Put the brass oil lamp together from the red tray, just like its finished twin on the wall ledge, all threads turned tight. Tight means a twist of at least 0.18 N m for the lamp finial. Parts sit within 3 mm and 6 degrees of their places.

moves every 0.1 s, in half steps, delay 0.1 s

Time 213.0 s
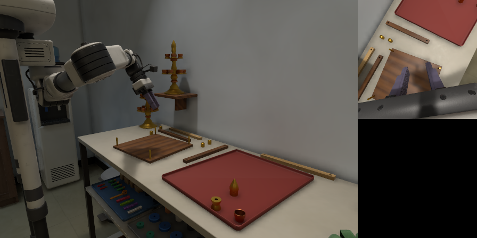C512 R475537486549587491482501402037e445495401

R513504464498502499500e489544475
R530508414500506500500
R540510378500508500500
R541512372500508500500
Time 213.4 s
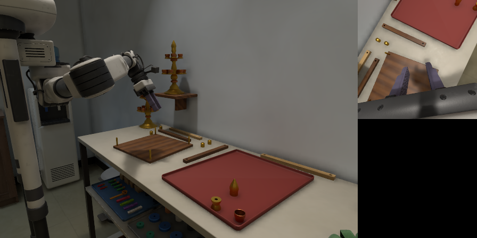C512 R479538474549587490479500402037e435505390

R542516375500508500500e400540433
R546518375498508499500e405534445
R550520377498508499500e419536460
R552524380500508500500e433532472
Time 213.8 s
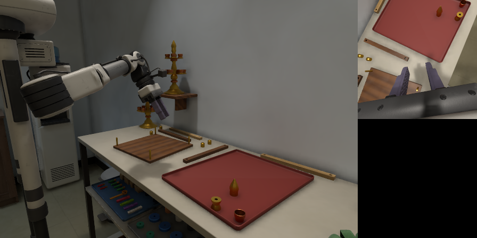C512 R488542448548587487474500403037e415513378

R558528383500508500500e452550483
R561534385498508499500e473582494
R564540389498508499500e490592506
R568544394500508500500
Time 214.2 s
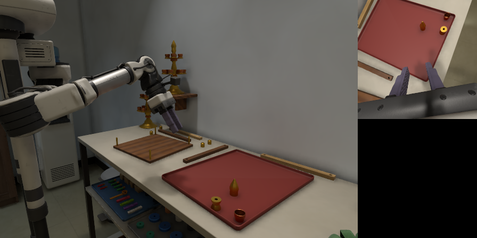C512 R501548423547587484469500405037e408528377

R571546397500508500500
R573550401498508499500
R576552405499508497500e518510508
R578552408499506497500e526496507
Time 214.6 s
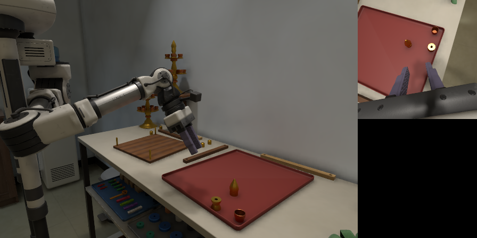C512 R515558401546587482463500407037e410533378

R576552407498506499500e533498511
R576550407500508500500e547502519
R572554416501508498500e543510521
R562558429
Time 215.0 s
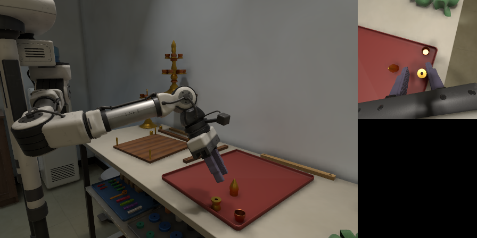C512 R531569381544587480459500409037e418533381

R541556454499502497500
R522548480498502499500
R511530497
hold
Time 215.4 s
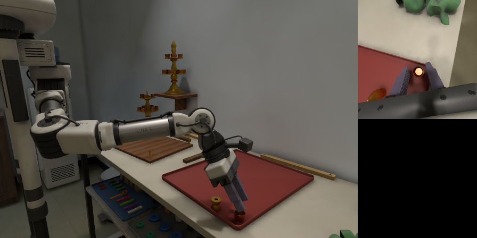C512 R538580372545587478457500410037e422537384

R501502503
R501500503
hold
R499508502
